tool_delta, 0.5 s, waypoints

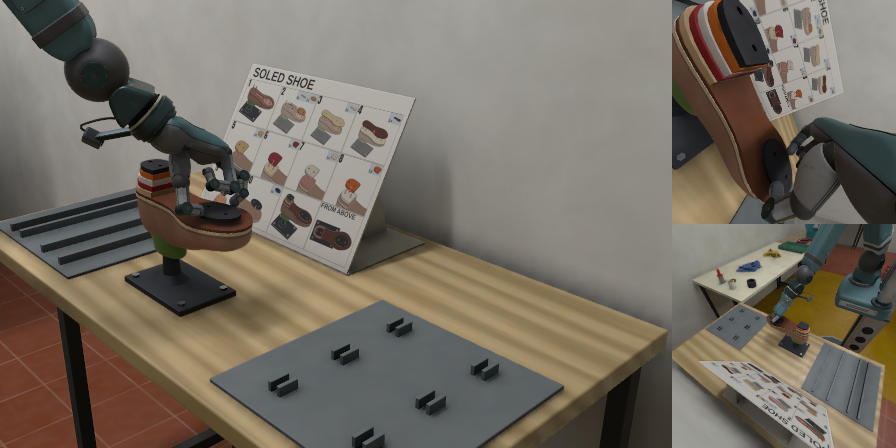R -154 371 957, 31 88 -36, 72 3 69, 28, tips 16 17 107, 16 76 108, 6 45 63. Base. Camera 1306, 0 37 93, 100 0 0

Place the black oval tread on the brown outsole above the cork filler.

R501500502500500500484t500504499i501496499m500500500 B500500500
